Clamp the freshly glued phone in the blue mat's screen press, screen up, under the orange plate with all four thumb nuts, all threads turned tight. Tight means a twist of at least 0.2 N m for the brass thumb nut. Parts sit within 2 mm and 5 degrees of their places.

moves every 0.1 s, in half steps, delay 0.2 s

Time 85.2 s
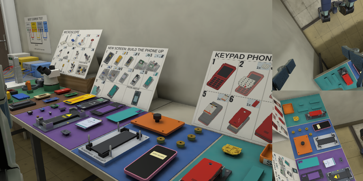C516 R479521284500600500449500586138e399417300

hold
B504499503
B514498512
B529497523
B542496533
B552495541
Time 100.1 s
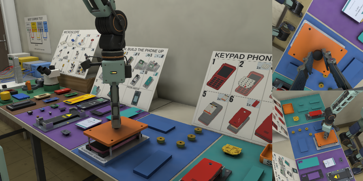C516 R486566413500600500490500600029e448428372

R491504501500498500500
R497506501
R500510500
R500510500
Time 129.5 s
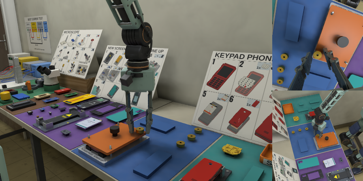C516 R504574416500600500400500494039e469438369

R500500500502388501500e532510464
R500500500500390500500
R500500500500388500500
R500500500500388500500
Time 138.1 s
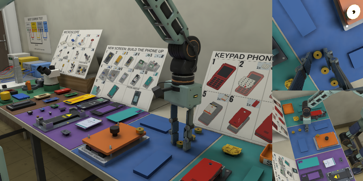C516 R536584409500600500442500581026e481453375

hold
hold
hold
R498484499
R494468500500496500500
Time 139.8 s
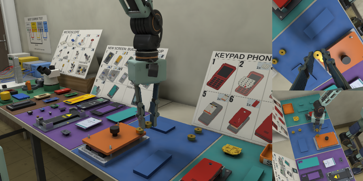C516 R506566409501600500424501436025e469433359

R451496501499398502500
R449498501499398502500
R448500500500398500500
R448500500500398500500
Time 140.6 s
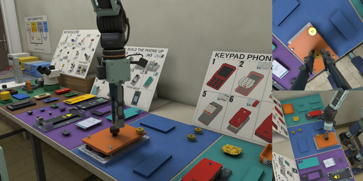C516 R484565410500600500562500422025e469431351

R429510501499402502500
R432518502499418502500
R451524503501448503500
R472528502502480501500
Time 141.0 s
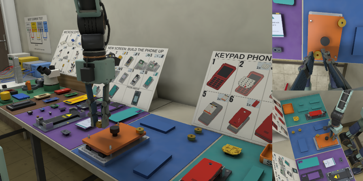C516 R471566410500600500597500475025e471432351

R487520500
R496506501500500500500
hold
hold
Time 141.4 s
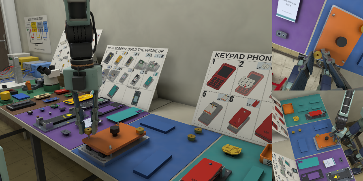C516 R465571410500600500600500491025e472434354

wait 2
R500502500
R500504500
R499506502
R499506502
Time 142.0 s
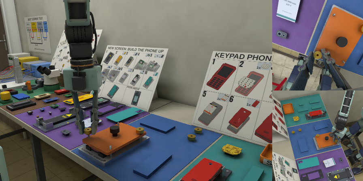C516 R465571410500600500600500491025e472434355

R500508500
R500508500
R500506500
R500504500
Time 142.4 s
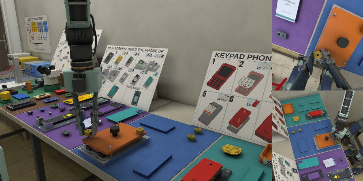C516 R465573411500600500600500491025e473435356

R500500500
hold
hold
hold
hold
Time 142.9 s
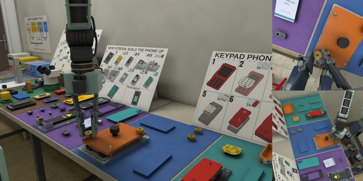C516 R465573411500600500600500491025e473435356

hold
R498500499500504500500
R498500499500522500500
R498500499500544500500
R498500499500574500500
R498500499500600500500
R498500499500612500500
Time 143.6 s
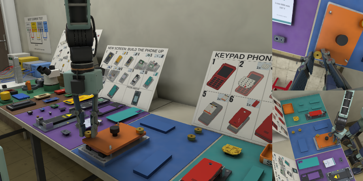C516 R465573411500600500595500468025e470433358

R498500499500612500500
R498500499498610499500
R498500499498614499500
R499500497501612498500
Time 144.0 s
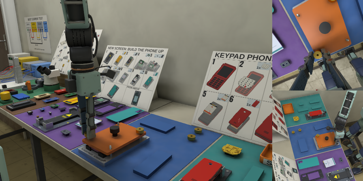C516 R465573410500600500542500409025e462430362

R499500497501612498500
R498500499498612499500
R498500499499614502500
R499500497500612500500
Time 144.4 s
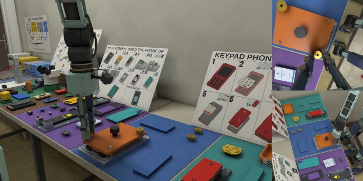C516 R465573410500600500461501408025e455428366

R499500497500612500500
R499500497498612499500
R498500499498610499500
R499500497500612500500
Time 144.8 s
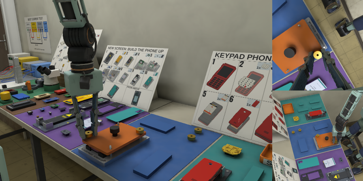C516 R465574410500600500402500478025e448427370

R499500497500610500500
R498500499500612500500
R498500499500614500500
R498500499500612500500
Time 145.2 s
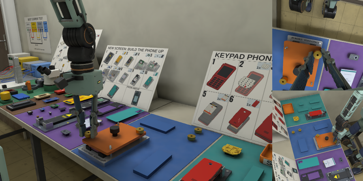C516 R465574410500600500412500548025e443427373

R498500499499612502500
R498500499499610502500
R498500499500610500500
R498500499498612499500
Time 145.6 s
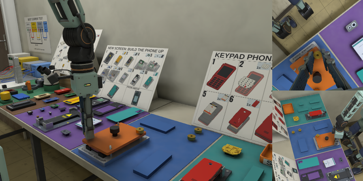C516 R465574410500600500487500599025e437427376

R498500499498610499500
R498500499500614500500
R498500499500612500500
R498500499498610499500
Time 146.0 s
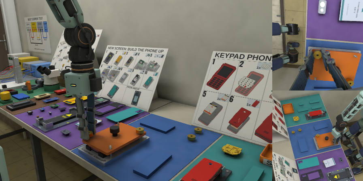C516 R465574410500600500557500582025e430428380

R498500499498610499500
R498500499500612500500
R498500499500610500500
R498500499499600502500
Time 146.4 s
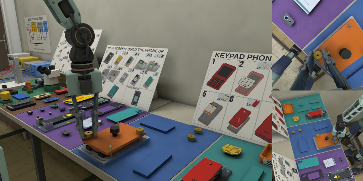C516 R465574410501600500599499513025e423430384

R498500499499582502500
R498500499498548499500
hold
hold
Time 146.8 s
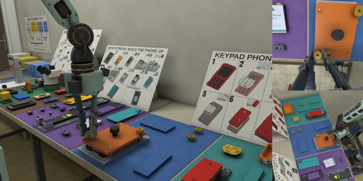C516 R465574410500600500586500448025e418432387

hold
R498500499499478502514
R499500497499452502500
R499500497500422500500
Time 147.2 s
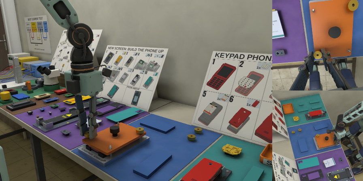C516 R465574410500600500587500450025e418432387

R500500500500400500500
R500500500500388500500
R502500501502390501500
R503500499502388501500
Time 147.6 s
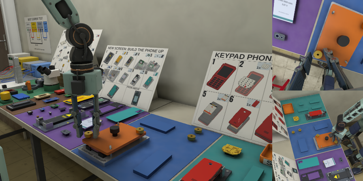C516 R465574410500600500599500517039e424430384

R502500501500386500500
R500500500500388500500
R500498500500390500500
R500498500500390500500
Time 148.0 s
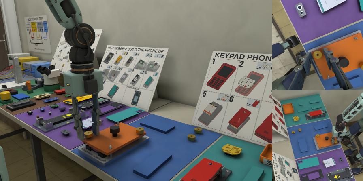C516 R465574410500600500562500579039e432428380

R500500500499390502500
R500500500499390502500
R500500500500390500500
R500500500500388500500
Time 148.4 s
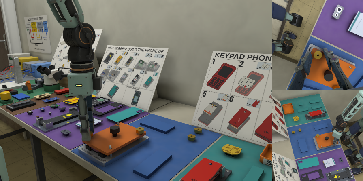C516 R465574410500600500473500596039e438427376

R500500500500390500500
R500500500499390502500
R500500500499388502500
R500500500502390501500
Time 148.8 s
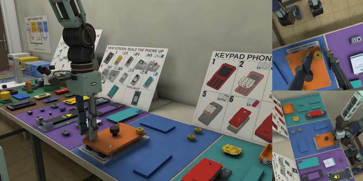C516 R465574410501600500416501554039e444427373

R500500500502388501500
R500500500500388500500
R500500500500388500500
R498500499500390500500
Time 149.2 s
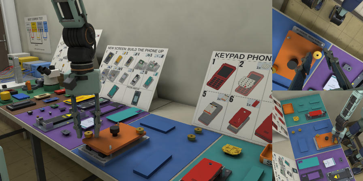C516 R465574410500600500404500473039e450427369

R498500499500388500500
R500500500499388502500
R500500500499390502500
R500500500500390500500
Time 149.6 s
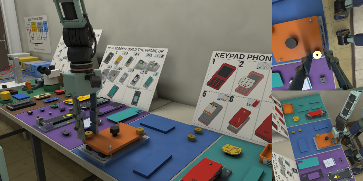C516 R465574410500600500465500406039e456428365

R500502500500390500500
R500500500500388500500
R500500500500390500500
R500500500500390500500
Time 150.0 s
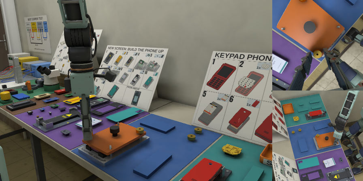C516 R465574410500600500536500407039e464431361

R500502500499390502500e533514481
R500500500499402502500
R500500500500420500500
R502500501500454500500
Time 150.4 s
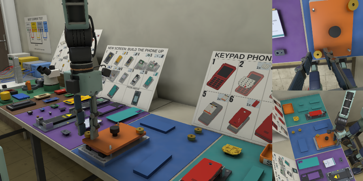C516 R465574410500600500593500463039e471434357

R500502500500484500500
R500500500
hold
hold
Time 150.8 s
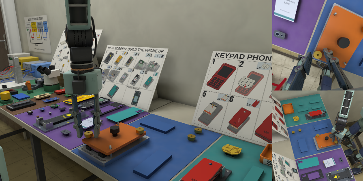C516 R465574410500600500600499491039e472435357

hold
hold
R502500501
hold
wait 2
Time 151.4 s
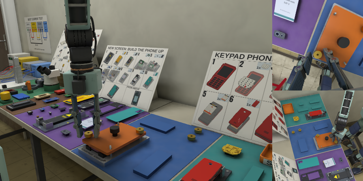C516 R465574410500600500600499490039e472435356

R500500500500520500461
R500500500500546500500
R498500499502576501500
R498500499500598500500
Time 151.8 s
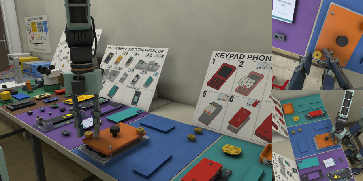C516 R465574410500600500597500474033e471434357

R500500500500610500500
R500500500500612500500
R500500500501614498500
R500500500498610499500
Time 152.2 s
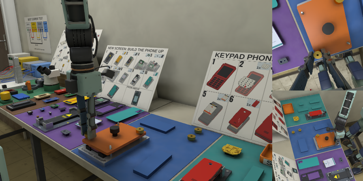C516 R465574410500600500550500414025e464431361

R500500500498612499500
R500500500500612500500
R500500500498610499500
R500500500498612499500
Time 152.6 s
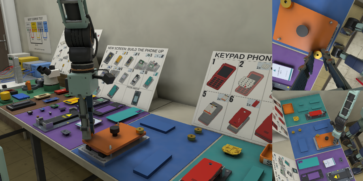C516 R465574410500600500460500408025e457429365

R500500500498610499500
R500500500500610500500
R500500500500612500500
R500500500498612499500
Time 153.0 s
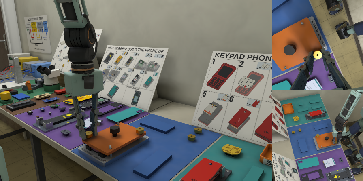C516 R465574410500600500405500469025e451427369

R500500500498610499500
R500500500500612500500
R500500500500612500500
R500500500498612499500
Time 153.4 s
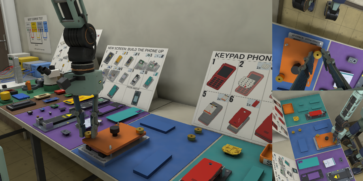C516 R465574410500600500413500549025e445427372

R500500500498610499500
R500500500500610500500
R500500500499612497500
R500500500498612499500
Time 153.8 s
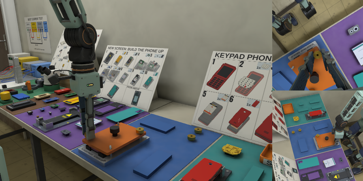C516 R465574410500600500479500598025e439427376

R500500500500610500500
R500500500500610500500
R500500500498612499500
R500500500498610499500
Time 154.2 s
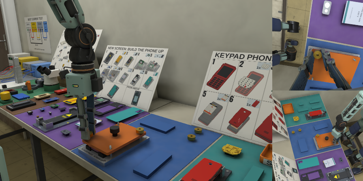C516 R465574410500600501549500587025e433428379

R500500500498612499500
R500500500498610499500
R500500500498612499500
R500500500500610500500
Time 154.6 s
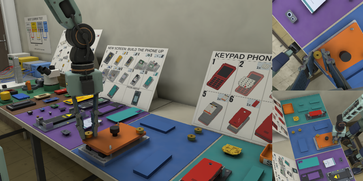C516 R465574410500600500599500512025e425430383

R500500500500596500500
R500500500500580500500
R500500500500548500500
hold
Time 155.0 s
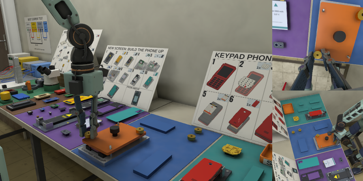C516 R465574410500600500588500452025e419432387

hold
R500500500500478500514
R500500500500454500500
R500500500500424500500
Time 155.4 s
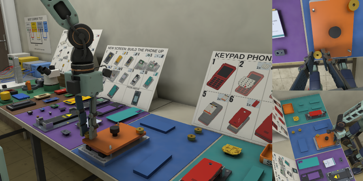C516 R465574410500600500590500456027e419432387

R500500500500400500500
R501500498500390500500
R500500500500390500500
R500500500500388500500
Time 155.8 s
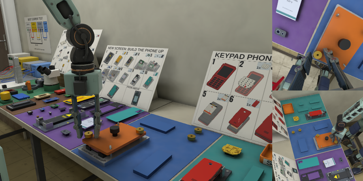C516 R465574410500600500599500517039e425430384

R502498501500390500500
R500498500500390500500
R500500500500386500500
R500500500499390502500
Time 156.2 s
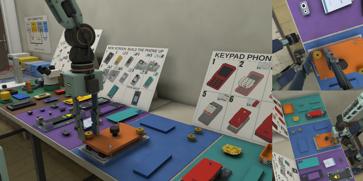C516 R465574410501600500553500585039e431428380

R500500500499390502500
R500500500501388503500
R500500500502388501500
R500500500500390500500
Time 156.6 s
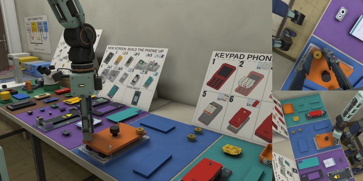C516 R465574410500600500473500596039e438427376

R500500500500390500500
R500500500500388500500
R500500500500390500500
R500500500500388500500
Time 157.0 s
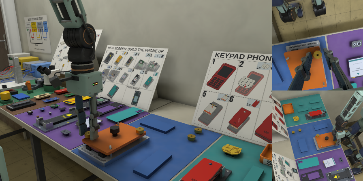C516 R465574410500600500406500535039e444427373

R500500500499390502500
R500500500499388502500
R500500500500390500500
R498500499500388500500
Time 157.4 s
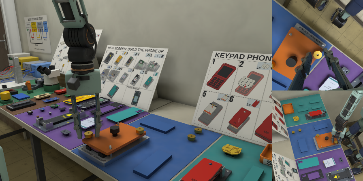C516 R465574411500600500411500455039e450428369

R498500499500386500500
R500500500500390500500
R500500500500390500500
R501502498499390502500
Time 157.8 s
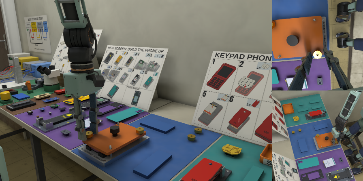C516 R465574410501600500465500406039e456429366

R501502498499388502500
R502500501500388500500
R500500500500390500500
R500500500499388502500
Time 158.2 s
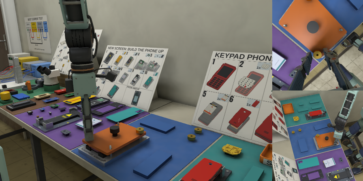C516 R465574410501600500555499416039e464431361

R500500500499390502500
R500500500502402501500
R500500500502420501500
R500500500500452500500
